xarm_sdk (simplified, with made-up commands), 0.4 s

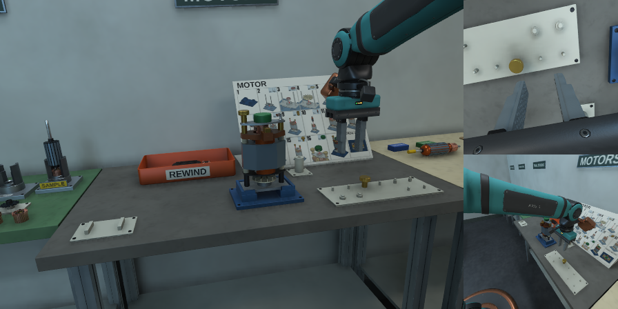R 605 -190 113, 0 0 -100, 29 96 0, 34. Base. Camera 110 379 313, 86 -43 -28, -47 -88 -6
arm.set_servo_cartesian([604.8, -189.9, 112.5, 179.9, -0.1, 163.4])
arm.set_gripper_position(261)
base.move(0.0, 0.0, 0.0)

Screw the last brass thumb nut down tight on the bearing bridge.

arm.set_servo_cartesian([588.1, -228.2, 60.9, 180.1, 0.0, 178.4])
base.move(-0.1, -0.2, 0.0)
